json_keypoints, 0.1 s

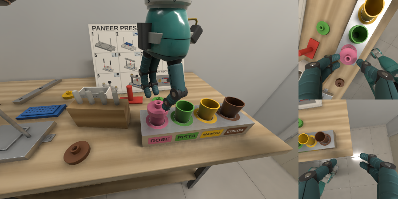R 431 -251 175, 31 14 -94, 41 -91 0, 56, tips 0 -37 145, 12 36 147, -12 36 146. L 371 77 128, 3 3 -100, -64 -77 -4, 39, tips 0 29 146, 12 -28 147, -12 -27 147. Base. Head 21 36. Camera 190 31 255, 76 29 -59, 35 -94 0
{"right": {"points": [393.5, -267.7, 287.3, 415.9, -216.5, 174.6, 446.6, -285.5, 174.7], "thumb": [0.0, -36.7, 145.5], "index": [11.5, 36.1, 146.8], "middle": [-11.5, 35.8, 146.3]}, "left": {"points": [367.6, 73.4, 248.0, 352.3, 53.9, 126.9, 389.9, 99.5, 129.3], "thumb": [0.0, 28.8, 145.7], "index": [11.5, -27.6, 146.9], "middle": [-11.5, -27.3, 146.9]}, "base": [0.0, 0.0, 0.000], "head": [0.362, 0.629]}

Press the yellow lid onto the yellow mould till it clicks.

{"right": {"points": [393.4, -267.4, 287.2, 415.6, -215.8, 174.6, 446.5, -285.4, 174.6], "thumb": [0.0, -36.5, 145.5], "index": [11.5, 36.7, 146.9], "middle": [-11.5, 35.3, 146.3]}, "left": {"points": [368.7, 99.1, 269.0, 355.5, 76.8, 148.0, 392.0, 125.4, 150.3], "thumb": [0.0, 29.7, 145.8], "index": [11.5, -28.6, 146.9], "middle": [-11.5, -28.4, 147.0]}, "base": [0.1, 0.0, 0.000], "head": [0.361, 0.628]}
